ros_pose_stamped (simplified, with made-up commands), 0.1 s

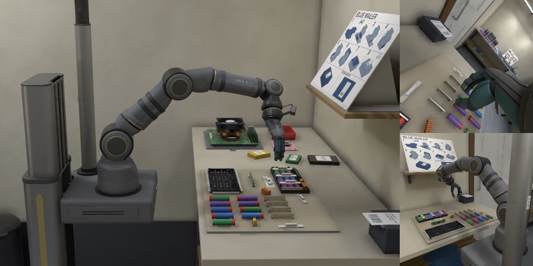R 566 -22 164, 0 0 -100, 0 -100 0, 22, tips 13 22 105, 20 57 106, 5 57 105. Base. Camera 264 -1561 668, 3 96 -27, 100 -3 1
pose: {position: {x: 0.5664, y: -0.0217, z: 0.1636}, orientation: {x: -1.000, y: -0.001, z: 0.000, w: 0.001}}
gripper: {position: 0.0224}
thumb: {thumb_x: 0.0128, thumb_y: 0.0217, thumb_z: 0.1047}
index: {index_x: 0.0198, index_y: 0.0568, index_z: 0.1056}
middle: {middle_x: 0.0054, middle_y: 0.0567, middle_z: 0.1053}
base: {forward: 0.0000, left: 0.0000, turn_left: 0.000}

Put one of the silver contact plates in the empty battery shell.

pose: {position: {x: 0.5669, y: -0.0223, z: 0.1358}, orientation: {x: -1.000, y: -0.001, z: 0.001, w: 0.000}}
gripper: {position: 0.0228}
thumb: {thumb_x: 0.0123, thumb_y: 0.0210, thumb_z: 0.1051}
index: {index_x: 0.0198, index_y: 0.0570, index_z: 0.1056}
middle: {middle_x: 0.0054, middle_y: 0.0569, middle_z: 0.1054}
base: {forward: 0.0000, left: -0.0001, turn_left: 0.000}
